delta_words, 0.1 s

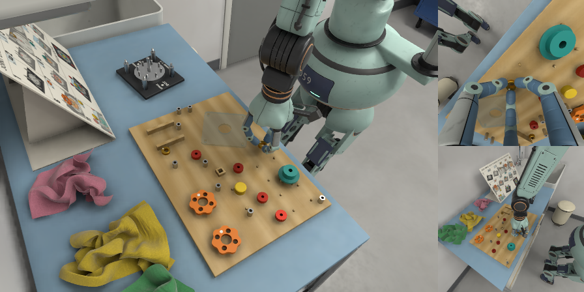R 138 566 485, 0 100 0, -69 0 -72, 16, tips 0 -15 146, 14 8 146, -14 8 146. Base. Camera 606, 4 77 64, 100 -6 0

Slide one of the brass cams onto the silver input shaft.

R left 35 up 12 away 32 tipaway 0 close 14t500505497i492496496m507496496 B500500500
